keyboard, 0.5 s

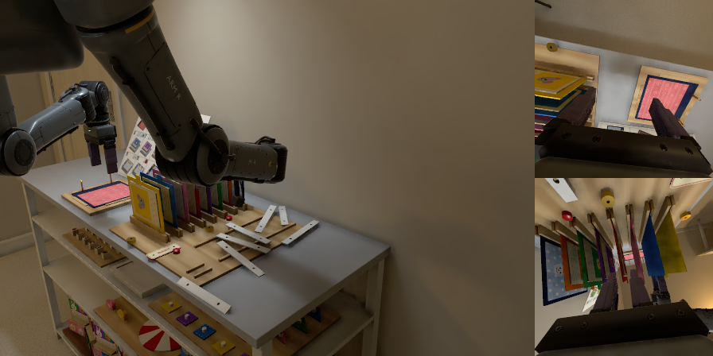R -177 399 1083, -62 50 61, -70 0 -71, 24. L -485 388 1201, 0 100 0, -71 0 70, 94. Base. Camera 555, 0 34 94, 100 1 0

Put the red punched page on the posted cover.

R> a17 f18 w19
